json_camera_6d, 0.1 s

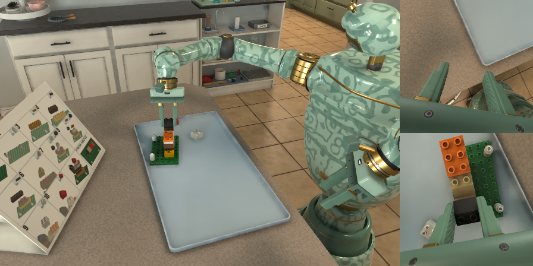R -107 -35 1119, 1 96 27, -100 2 -4, 31. L 282 135 721, -55 58 60, 28 -55 79, 50. Base. Camera 707, 0 -82 -57
{"right": {"position": [-0.107, -0.035, 1.119], "rotation": [0.044, 0.264, -0.963, -0.999, 0.021, -0.039], "gripper": 0.031}, "left": {"position": [0.282, 0.135, 0.721], "rotation": [-0.788, -0.600, -0.135, 0.281, -0.547, 0.789], "gripper": 0.050}, "base": [0.000, 0.000, 0.000]}

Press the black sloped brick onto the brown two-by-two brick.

{"right": {"position": [-0.107, -0.035, 1.119], "rotation": [0.041, 0.256, -0.966, -0.999, 0.028, -0.035], "gripper": 0.043}, "left": {"position": [0.282, 0.135, 0.721], "rotation": [-0.788, -0.600, -0.135, 0.281, -0.547, 0.789], "gripper": 0.050}, "base": [0.000, 0.000, 0.000]}
